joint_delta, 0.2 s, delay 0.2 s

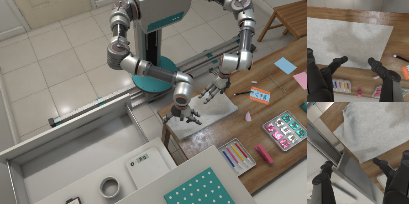R joints 101 31 -105 77 97 -80 -18, 727 -271 848, 10 -2 -99, 46 89 3, 103, tips 0 -75 145, 23 102 129, 0 45 146, -23 102 129. L joints 105 5 -120 54 -63 68 133, 686 7 839, 14 -7 -99, 0 100 -7, 50, tips 0 35 145, 23 -103 129, 0 -33 147, -23 -102 129. Torso joints 528. Base. Camera 1056 -612 1857, -43 24 -87, 48 88 1

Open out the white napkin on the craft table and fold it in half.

R488497499490502497655501t500500500i500500500m500500500r500501499 L471512504470493464462501t500500500i500500500m500500500r500500500 B500500500
